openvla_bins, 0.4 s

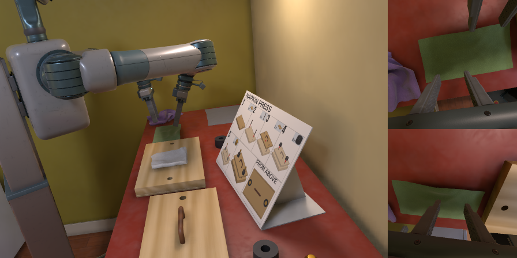R -84 -36 1452, -22 91 35, -1 36 -93, 55. L -194 -56 1542, 26 90 36, 0 37 -93, 55. Base. Camera 565, -14 -92 -36

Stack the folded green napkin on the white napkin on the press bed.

123 126 155 128 124 127 109 130 144 105 127 123 127 109 128 128 128
